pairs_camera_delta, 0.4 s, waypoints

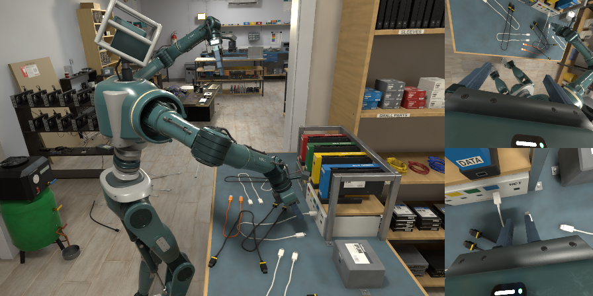R 266 228 1014, 50 80 33, 4 36 -93, 25. L -7 -355 1308, 18 98 -3, -10 -1 -99, 110. Base. Camera 1514, -3 -92 -39

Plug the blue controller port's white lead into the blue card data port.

R: position x=-11 y=+33 z=-11 rotation rx=-0.6 ry=-1.4 rz=+0.8 | L: position x=+0 y=+0 z=+0 | base forward=+0 left=+0 turn_left=+0.0
